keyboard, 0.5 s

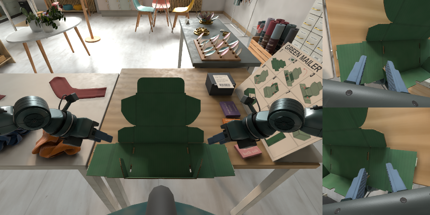R 182 432 304, -46 85 27, 87 39 29, 40. L -188 426 308, 47 84 27, 87 -39 -29, 40. Base. Head 0 43. Camera 528, 0 68 73, 100 0 0

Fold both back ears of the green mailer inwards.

R> d10 f26 w45 k2 q33 j10 z3 L> a9 f25 w45 e33 l10 z3
